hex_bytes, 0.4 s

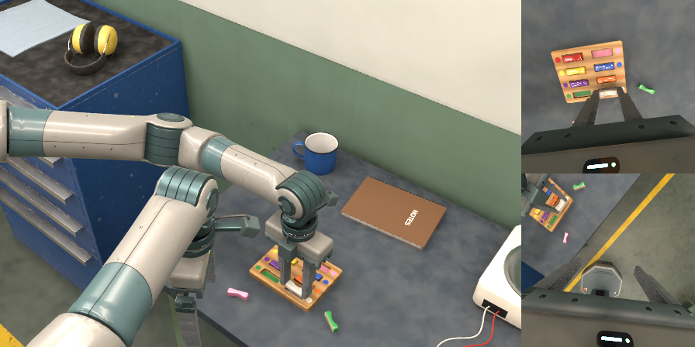R -106 818 576, 0 100 0, -10 0 -99, 128. L 63 1001 764, 0 100 0, 77 0 -63, 44. Camera 1889, -1 67 74, 100 1 0

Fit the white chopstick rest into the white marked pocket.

8007FF80080080080000080D804868800800800B3F
